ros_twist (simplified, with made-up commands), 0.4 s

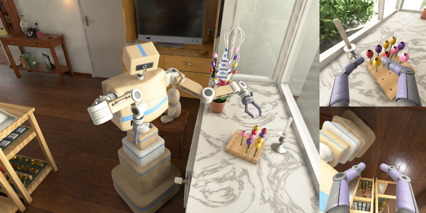R 245 -207 236, -15 -5 -99, 62 -78 -5, 36, tips 0 -27 146, 0 26 147. L 599 539 222, 82 -33 -47, -37 -93 0, 41, tips 0 29 146, 0 -29 147. Base. Camera 1056 -715 1110, -63 54 -56, 66 75 -2

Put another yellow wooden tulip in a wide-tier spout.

right_twist: {linear: {x: 0.000, y: 0.000, z: 0.000}, angular: {x: 0.00, y: 0.00, z: 0.00}}
right_gripper: {position: 0.036}
right_thumb: {thumb_x: 0.000, thumb_y: 0.000, thumb_z: 0.000}
right_index: {index_x: 0.000, index_y: 0.000, index_z: 0.000}
left_twist: {linear: {x: 0.032, y: -0.043, z: -0.062}, angular: {x: 0.00, y: -0.03, z: -0.12}}
left_gripper: {position: 0.041}
left_thumb: {thumb_x: 0.000, thumb_y: 0.000, thumb_z: 0.000}
left_index: {index_x: 0.000, index_y: 0.000, index_z: 0.000}
cmd_vel: {linear: {x: 0.000, y: 0.000}, angular: {z: 0.000}}
